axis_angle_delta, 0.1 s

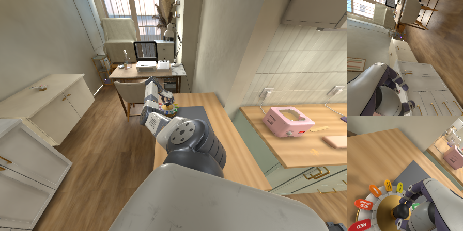R 343 -790 91, 1 -1 -100, -86 -51 0, 26, tips 14 25 124, 23 66 125, 6 65 125, -10 43 56, -22 42 51. L 480 339 324, 55 15 -82, -35 93 -6, 12, tips 15 -28 125, 16 -66 126, 7 -43 74, -10 -40 66, -22 -39 59. Base. Head -73 42. Camera 75 -80 640, 22 -71 -67, -96 -29 0

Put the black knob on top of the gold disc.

right position: 0.0 0.0 0.0; rotation: 0.05 0.01 -1.00 9.4; gripper: 1.1; thumb: 0.0 0.1 0.0; middle: 0.0 0.0 0.0; ring: 0.0 0.0 0.0; little: 0.0 0.0 0.0
left position: 0.0 0.0 0.0; gripper: 1.2; thumb: 0.0 0.1 0.0; index: 0.0 0.0 0.0; middle: 0.0 0.0 0.0; ring: 0.0 0.0 -0.1; little: 0.0 0.0 0.0
base: 0.0 0.0 0.0
head: 0.2 0.0
